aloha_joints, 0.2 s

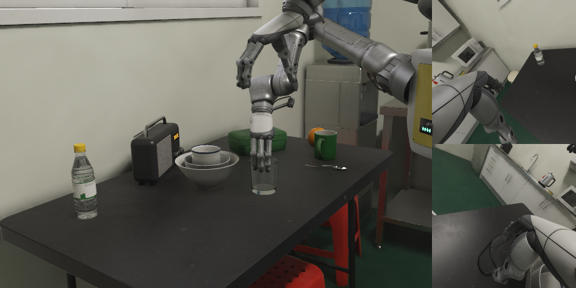R joints -48 122 30 133 110 -20 -19, 456 -337 91, 0 0 -100, 56 83 0, 75, tips 11 5 134, 25 95 135, 7 98 135, -11 93 131. L joints 116 33 -71 81 -98 91 -107, 588 -91 374, 0 0 -100, -100 0 0, 104, tips 9 10 133, 25 -112 135, 6 -113 135, -11 -113 131. Torso joints 573. Camera 1086 795 509, -37 -89 -27, -92 39 -3
[2.022, 0.580, -1.239, 1.412, -1.713, 1.589, -1.876, 1.00, 0.009, 0.010, 0.133, 0.025, -0.112, 0.135, 0.006, -0.113, 0.135, -0.011, -0.113, 0.131, -0.831, 2.124, 0.523, 2.330, 1.911, -0.350, -0.327, 0.73, 0.011, 0.005, 0.134, 0.025, 0.095, 0.135, 0.007, 0.098, 0.135, -0.011, 0.093, 0.131, 0.573]

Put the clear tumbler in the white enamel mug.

[2.022, 0.580, -1.239, 1.413, -1.713, 1.589, -1.876, 1.00, 0.009, 0.010, 0.133, 0.025, -0.112, 0.135, 0.006, -0.113, 0.135, -0.011, -0.113, 0.131, -0.820, 2.118, 0.525, 2.333, 1.912, -0.360, -0.321, 0.58, 0.012, 0.024, 0.134, 0.024, 0.083, 0.135, 0.007, 0.091, 0.135, -0.011, 0.090, 0.132, 0.573]
